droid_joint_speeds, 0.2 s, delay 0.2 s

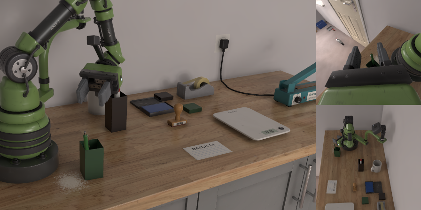R joints -47 40 125 -72 101 139, 179 19 215, 0 -96 -30, -100 0 0, 44. Camera 515 -860 580, -18 91 -38, 97 22 6

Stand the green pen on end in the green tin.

[-0.01, -0.02, 0.01, 0.02, -0.02, 0.00, 0.53]
